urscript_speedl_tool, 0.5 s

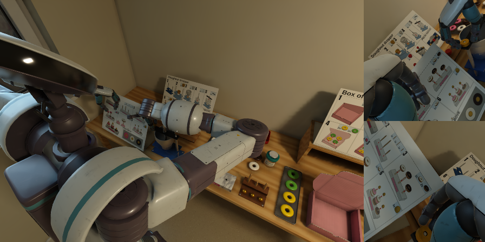R -203 754 738, 1 100 1, -9 -1 100, 32, tips 22 32 153, 30 84 155, 6 84 155. L -453 675 815, 0 100 0, -90 0 -44, 28, tips 21 -34 153, 30 -82 155, 5 -82 155. Base. Camera 1775, -3 70 71, 100 4 0

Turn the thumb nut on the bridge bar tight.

speedl(in_tool([0.000, 0.000, 0.000, 0.00, 0.00, 0.00]), a=5) # right
rq_move(214) # right
set_thumb([0.001, 0.013, 0.000]) # right
set_index([0.000, -0.015, 0.001]) # right
set_middle([0.000, -0.016, 0.000]) # right
speedl(in_tool([0.000, 0.000, 0.000, 0.00, 0.00, 0.00]), a=5) # left
rq_move(194) # left
set_thumb([0.000, 0.000, 0.000]) # left
set_index([0.000, 0.000, 0.000]) # left
set_middle([0.000, 0.000, 0.000]) # left
set_base([0.000, 0.000, 0.000])
